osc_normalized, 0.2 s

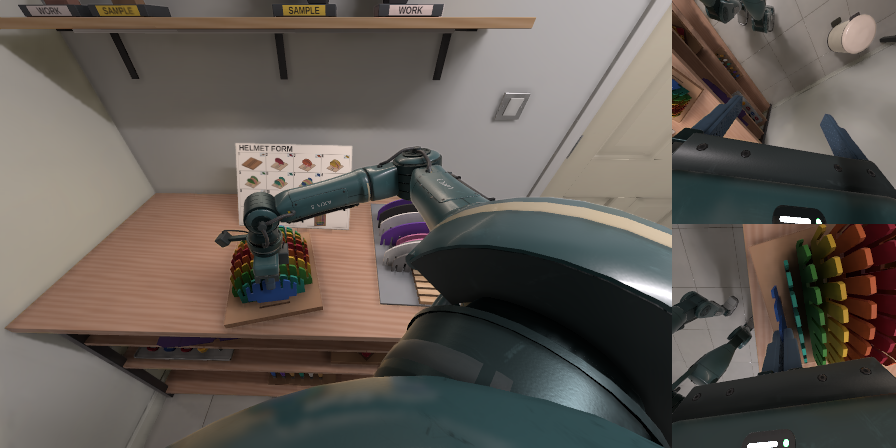R 436 -184 116, 5 9 -100, 84 -55 0, 3. L 271 330 458, 1 0 -100, 0 100 0, 110. Base. Head -45 41. Camera 89 -60 585, 54 -54 -65, -71 -71 0

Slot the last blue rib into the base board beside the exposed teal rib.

[0.000, 0.007, -0.058, -0.010, -0.010, 0.014, 1.00, 0.000, 0.000, 0.000, 0.000, 0.000, 0.000, -1.00, 0.000, 0.000, 0.000, 0.000, 0.000]
